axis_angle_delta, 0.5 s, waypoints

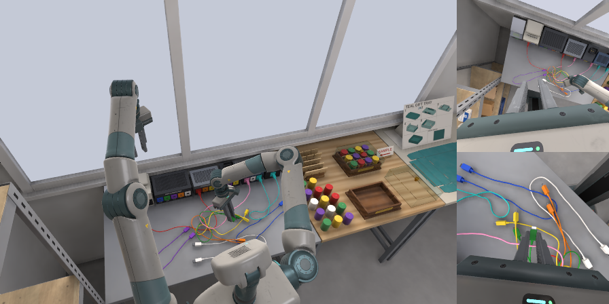R 512 -224 61, -30 -15 -94, -45 89 0, 17. L 643 117 572, 0 0 -100, 26 -97 0, 30. Base. Camera -183 212 1348, 61 -35 -71, -47 -88 3

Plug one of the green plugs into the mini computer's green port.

right position: 0.4 1.0 3.7; rotation: -0.41 0.88 0.23 0.2; gripper: 0.0
left position: 0.0 0.0 0.0
base: 0.0 0.0 0.0
